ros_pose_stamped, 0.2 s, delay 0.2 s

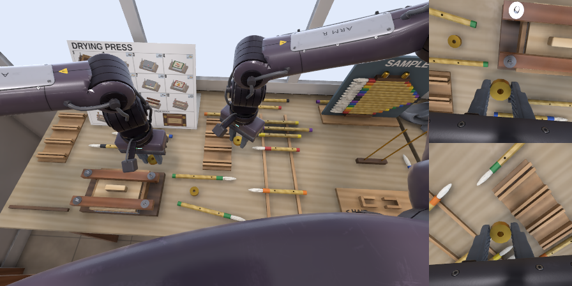R 434 -152 914, 0 0 -100, 77 63 0, 29. L 415 103 926, 0 0 -100, 25 97 0, 28. Base. Head -12 59. Camera 123 -16 1456, 50 -10 -86, -20 -98 0
right_pose: {position: {x: 0.4336, y: -0.1523, z: 0.9141}, orientation: {x: 0.429, y: 0.903, z: 0.000, w: 0.000}}
right_gripper: {position: 0.0292}
left_pose: {position: {x: 0.4148, y: 0.1034, z: 0.9261}, orientation: {x: -0.128, y: -0.992, z: -0.002, w: 0.000}}
left_gripper: {position: 0.0285}
base: {forward: 0.0000, left: 0.0000, turn_left: 0.000}
head: {pan: -0.202, tilt: 1.030}

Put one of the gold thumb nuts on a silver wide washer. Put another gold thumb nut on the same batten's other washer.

right_pose: {position: {x: 0.4124, y: -0.0991, z: 0.9264}, orientation: {x: 0.324, y: 0.946, z: 0.001, w: 0.000}}
right_gripper: {position: 0.0000}
left_pose: {position: {x: 0.4135, y: 0.0978, z: 0.9266}, orientation: {x: -0.112, y: -0.994, z: 0.001, w: 0.001}}
left_gripper: {position: 0.0005}
head: {pan: -0.199, tilt: 1.027}
